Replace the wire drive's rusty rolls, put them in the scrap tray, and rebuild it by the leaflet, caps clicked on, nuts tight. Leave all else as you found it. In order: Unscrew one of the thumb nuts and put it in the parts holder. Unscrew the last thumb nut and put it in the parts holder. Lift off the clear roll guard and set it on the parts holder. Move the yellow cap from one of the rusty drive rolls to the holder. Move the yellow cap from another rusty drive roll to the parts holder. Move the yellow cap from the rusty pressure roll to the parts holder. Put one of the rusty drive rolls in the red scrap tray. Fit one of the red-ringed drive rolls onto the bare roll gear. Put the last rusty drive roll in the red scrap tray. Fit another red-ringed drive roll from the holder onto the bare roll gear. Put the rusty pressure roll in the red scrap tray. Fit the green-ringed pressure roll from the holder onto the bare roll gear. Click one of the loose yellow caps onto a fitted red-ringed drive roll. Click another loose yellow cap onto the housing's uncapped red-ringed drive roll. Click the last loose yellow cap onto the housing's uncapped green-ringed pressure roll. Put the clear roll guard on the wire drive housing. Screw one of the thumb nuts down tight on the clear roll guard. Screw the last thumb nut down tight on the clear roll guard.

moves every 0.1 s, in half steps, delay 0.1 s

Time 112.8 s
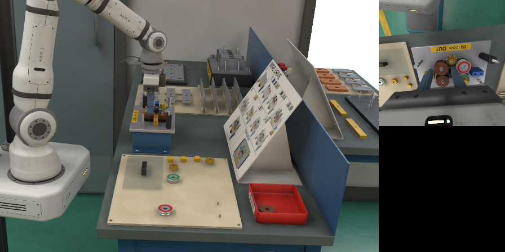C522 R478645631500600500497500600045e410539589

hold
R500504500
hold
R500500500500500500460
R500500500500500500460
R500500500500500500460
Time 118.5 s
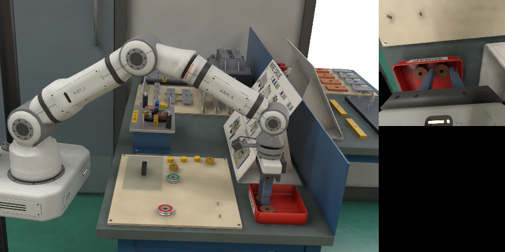C522 R561668539500600500497500600038e476579562

hold
hold
R499492499
R499480499
R490462496
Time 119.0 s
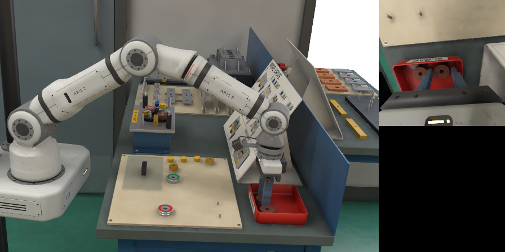C522 R561668539500600500497500600046e476580562

R476446492
R451446483500500500506
R424460476
R403478468
R392490465
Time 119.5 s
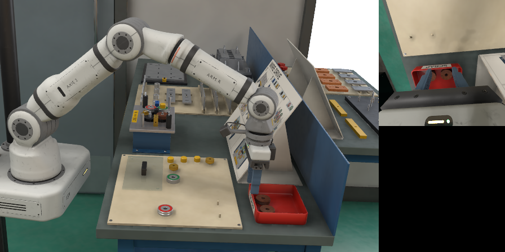C522 R549657536500600500497500600052e468570562

R388498463
R386500462
R388498461
R389498462
R390498464
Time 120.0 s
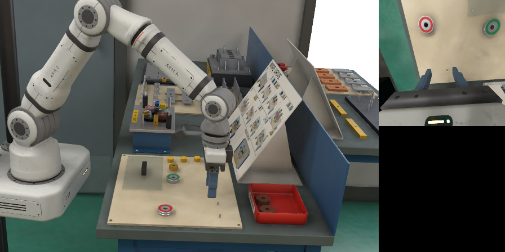C522 R521657526500600500497500600052e448555560

R395500465
R407504470
R428514477
R455522485
R478524491
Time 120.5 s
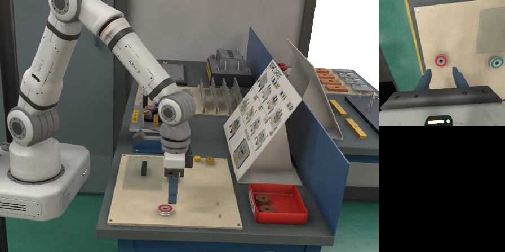C522 R498659519500600500497500600052e434548560

R492520497
hold
R500502500
hold
hold
hold
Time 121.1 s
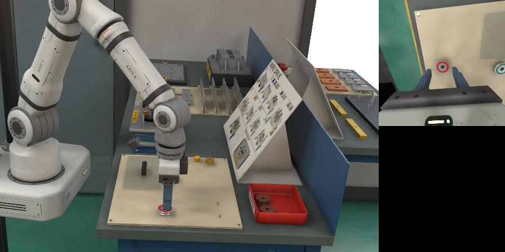C522 R496662519500600500497500600052e434548559

R497510503
R496522504
R496528504
R499526501
R500516500
R500506500
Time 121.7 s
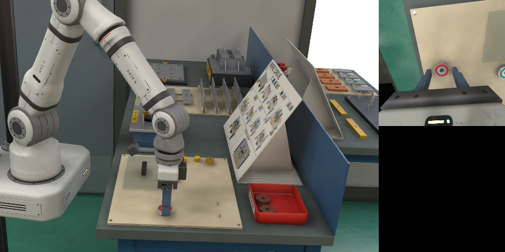C522 R495667519500600499497501600052e436549558

hold
R500500500501500499460
R500500500501500499460
R500500500500500500460
R500498500500500500460
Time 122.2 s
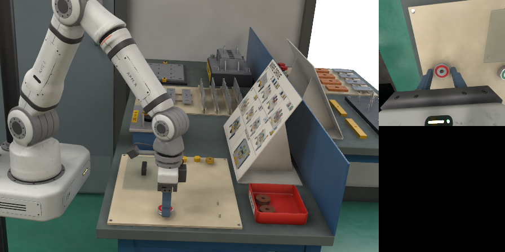C522 R495668519500600500497500600042e436549557

R500500500500500500490
R500500500500500500490
R499500501500500500490
hold
hold
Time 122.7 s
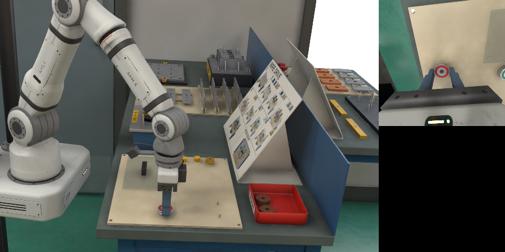C522 R495668519500600500497500600038e436549558

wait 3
R500486500
R500470503
R498444513
R495428530
R489426558
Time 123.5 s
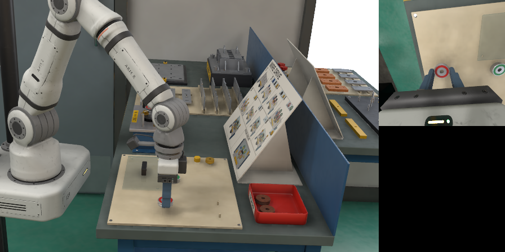C522 R495660521500600500497500600038e433547560

R485438583
R482458603
R482472614
R480480618
R480480618
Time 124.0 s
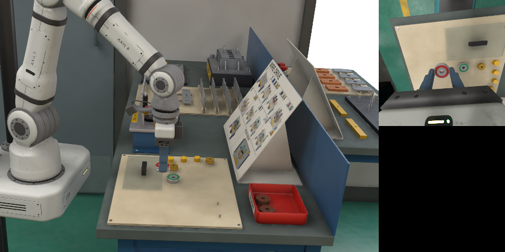C522 R492648544500600500497500600038e419541572

R480480618
R480482618
R480482618
R480482618
R480482618
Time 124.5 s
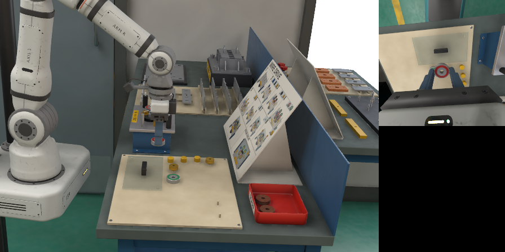C522 R487644574500600499497501600038e408539580

R480482618
R480482618
R482480620
R482480620
R480482618
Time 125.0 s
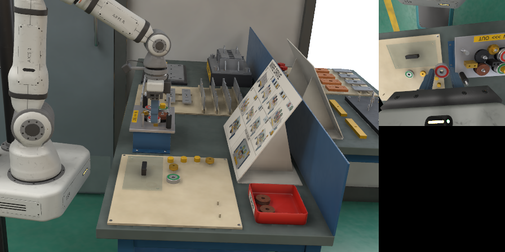C522 R482639603500600499497501600038e402538583

R480484613
R483486604
R488500583
R492516561
R496526534
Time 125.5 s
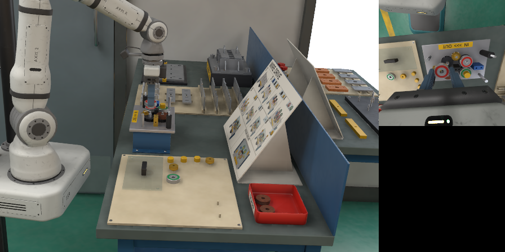C522 R478637628500600500497500600038e405539586

R498524516
R500516503
hold
hold
hold
R500506500
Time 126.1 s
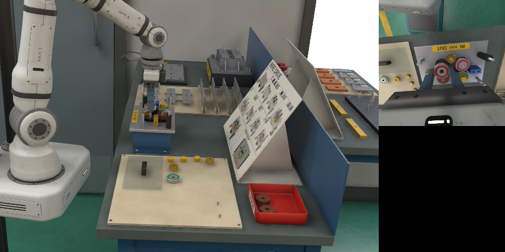C522 R478641631500600500497500600038e408539588

R500516500
R501524501
R501526501
R500526500
R499524499
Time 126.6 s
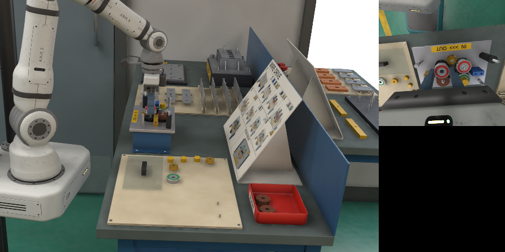C522 R478645631500600500497500600038e410539589

R500514500
R500504500
hold
hold
R500502500499500499510
R500502500499500499507
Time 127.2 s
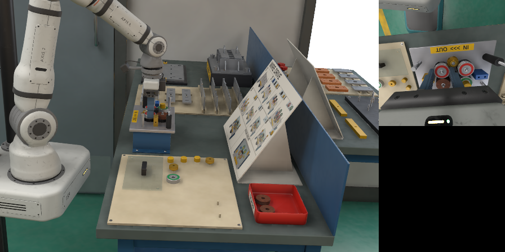C522 R478648631500600500497500600038e411540590

hold
hold
R500492500
R500480500
R503468500
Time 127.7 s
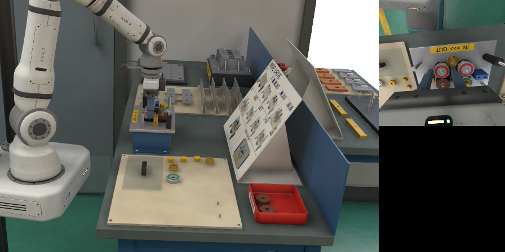C522 R478648631500600500497500600045e411540590

R506458500
R520464500
R542482501
R551508501
R542528501
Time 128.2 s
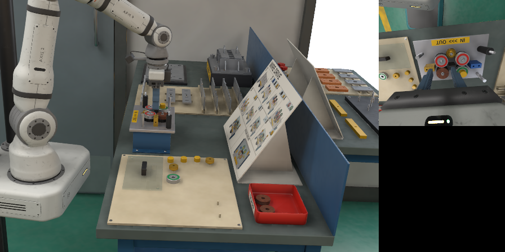C522 R483640631500600500497500600045e411540590

R524536502
R510538502
R503530500
hold
hold
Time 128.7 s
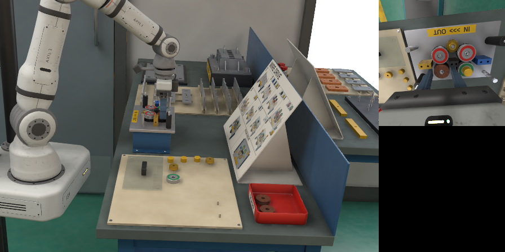C522 R488649631500600499497501600045e419541594

hold
R500500500500500500460
R500500500500500500460
R500500500500500500460
R500498500500500500460
R500498500500500500490
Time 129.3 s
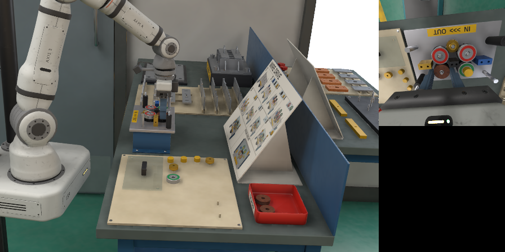C522 R488649631500600500497500600039e419541594

R500498500500500500490
R500500500500500500490
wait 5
R500488500
R500474500
R501454499
R503444494
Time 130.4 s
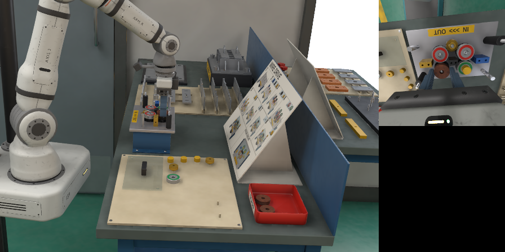C522 R488645631500600500497500600038e418541593

R513440482
R528448465
R548468443
R564490425
R574504413500500500500
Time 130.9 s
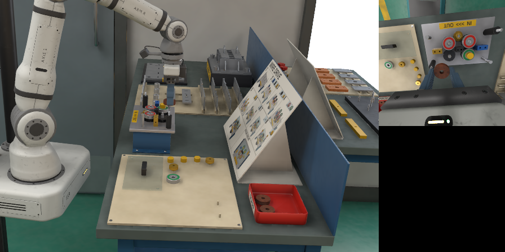C522 R495634623500600500497500600038e415540590

R577508407
R577508407
R577508407
R578510408
R579510406
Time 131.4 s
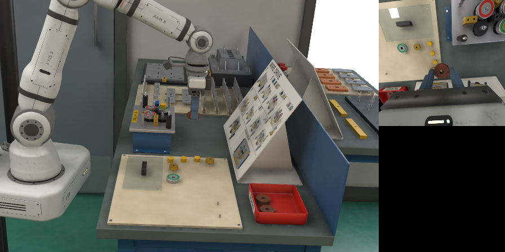C522 R514636600500600500497500600038e427543587

R578508408
R578508408
R578508408
R579510406
R577508407
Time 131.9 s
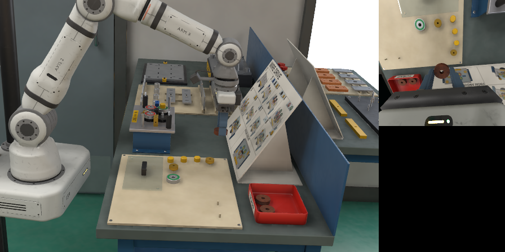C522 R534638576500600500497500600038e444550581

R577508407
R577508410
R578510408
R578510408
R576512408
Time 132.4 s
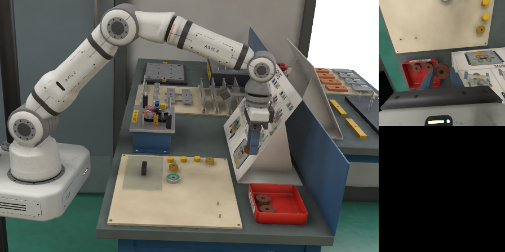C522 R553640553500600500497500600038e462563571

R571526415
R564544425
R547564444
R528572465
R513562485
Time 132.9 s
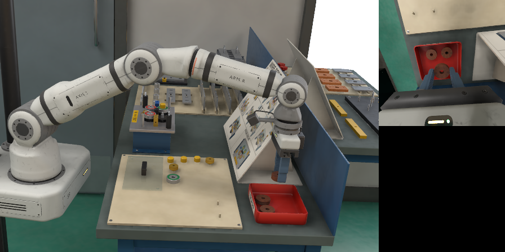C522 R569650534500600500497500600038e479584560

R506544494
R501522499
hold
R499498501
hold
hold
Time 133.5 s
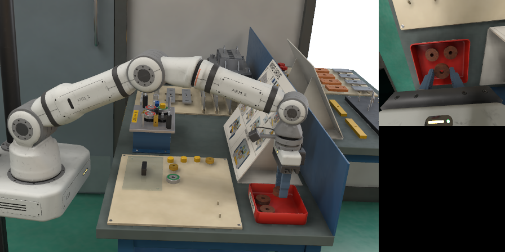C522 R570658533501600500497500600038e481589559

R500510500
R500526500
R500542500
R500548500
R500540500
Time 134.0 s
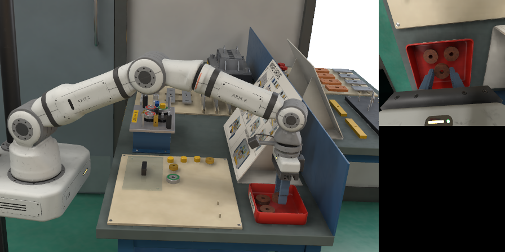C522 R570664533500600500497500600038e482590559

R500528500
hold
R499504501
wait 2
R500504500501500501510
R500504500501500501508
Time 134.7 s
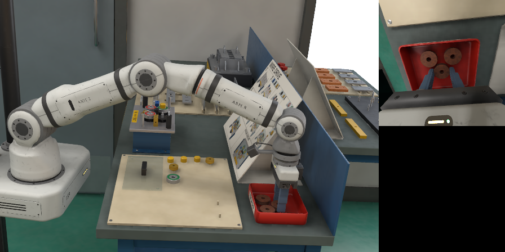C522 R570669533501600500497500600038e483591558

hold
hold
hold
hold
R499492501
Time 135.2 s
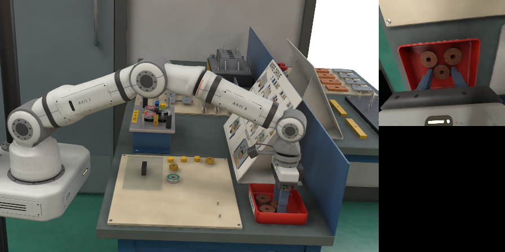C522 R570670533500600500497500600046e483592558

R497482500
R491466503
R479452507
R457450516500500500506
R431462527
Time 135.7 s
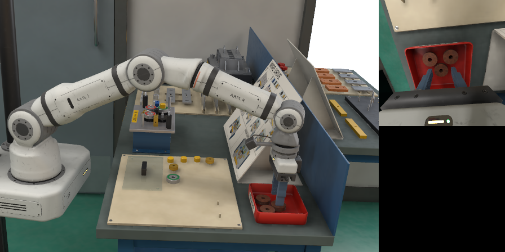C522 R567663534500600500497500600046e481588559

R414480535
R402490539
R396496541
R394498540
R394498540
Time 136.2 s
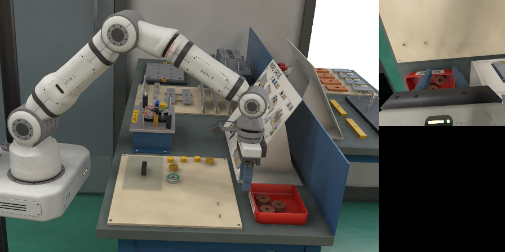C522 R544659543501600500497500600052e464565565

R394498540
R394498540
R396500541
R399500539
R402498539
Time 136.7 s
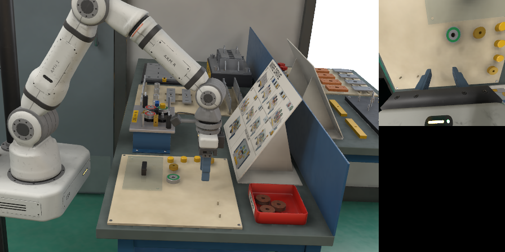C522 R518659553500600500497500600052e444551571

R414500532
R433504525
R456510517
R476516509
R490514504
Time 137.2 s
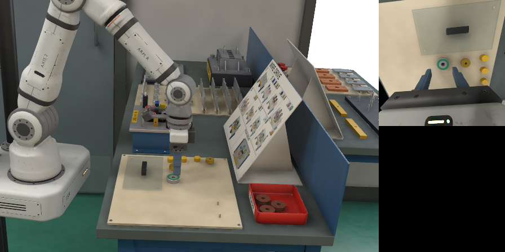C522 R500660560500600500497500600052e430544575

R499510501
hold
hold
hold
R499510501
R497522503
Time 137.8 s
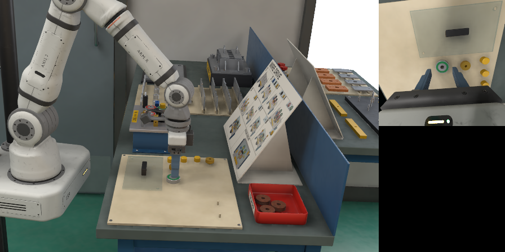C522 R500662561500600500497500600052e430544575

R497530503
R500530503
R500520500
hold
hold
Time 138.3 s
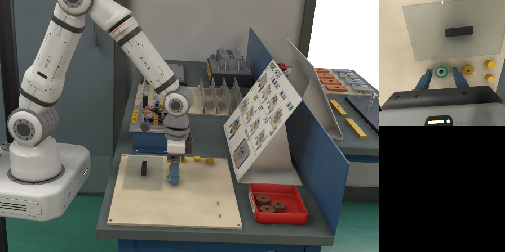C522 R500668561500600500497500600052e434546575

R499498501500500500460
R500500500500500500460
R500500500500500500460
R500500500500500500460
R500498500500500500460
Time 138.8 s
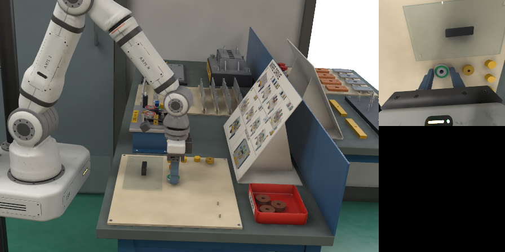C522 R499668561500600500497500600039e434546574

hold
hold
R500500500
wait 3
R499486501
R500470503
R498442510
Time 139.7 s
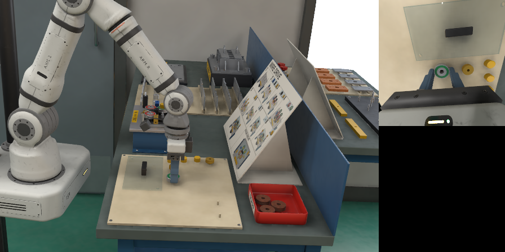C522 R499667561500600500497500600038e434545575

R497420520
R493406542
R487408565
R485426589
R482444603500500500500
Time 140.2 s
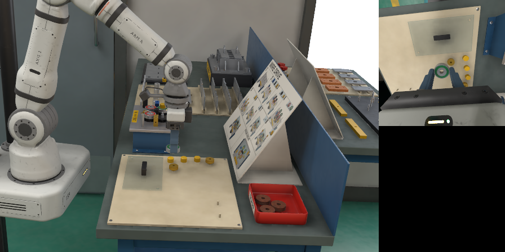C522 R498647571500600500497500600038e420541579

R480460613
R480466616
R479470617
R479472617
R479472617
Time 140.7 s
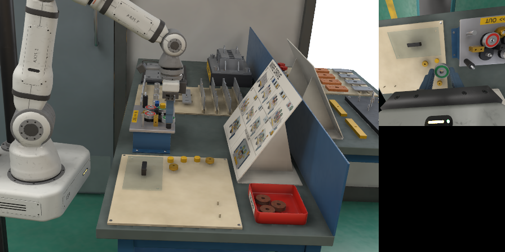C522 R493637599500600499497501600038e411539584

R482474617
R482482611
R484494599
R487520576
R492542552
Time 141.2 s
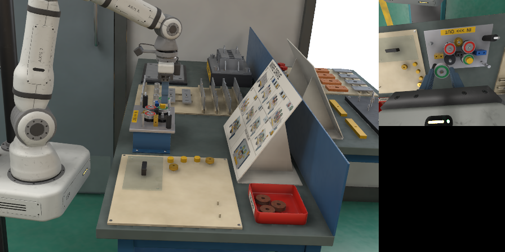C522 R489633626500600499497501600038e411539588

R495548527
R498536510
R500518503
R500508500
hold
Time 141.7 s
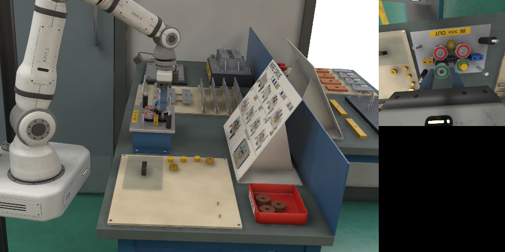C522 R488641631500600500497500600038e416541592

hold
hold
R500506500
R500516500
R500524500
R501526501
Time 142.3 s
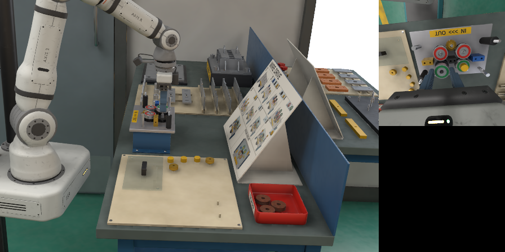C522 R488643631500600500497500600038e416541592

R500524500
R500524500
R500514500
hold
hold
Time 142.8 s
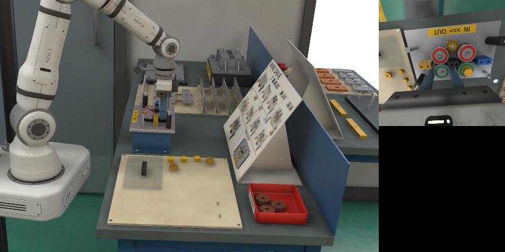C522 R488649631500600500497500600038e419541594

R500502500500500500510
R500502500500500500507
hold
hold
R500492500
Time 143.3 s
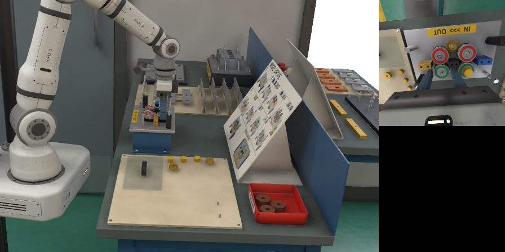C522 R488649631500600500497500600045e419541594

R500482500
R500464497
R500442494
R505432482
R508434462
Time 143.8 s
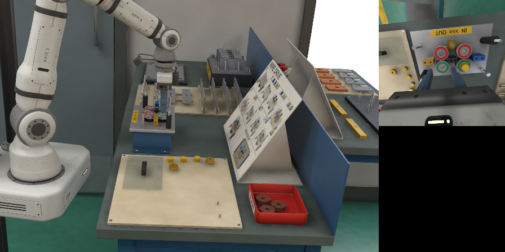C522 R488640631500600500497500600045e416541592

R513452438500500500488
R518474414
R521500400
R521520394
R521538400
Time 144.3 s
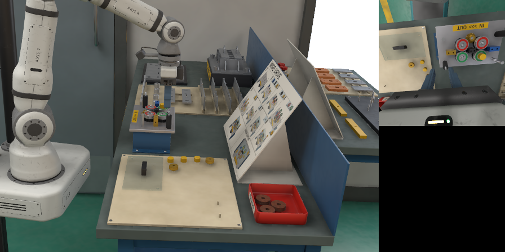C522 R492633612500600501497499600033e410539586

R518558408
R516576424
R513588444
R509588463
R505578479
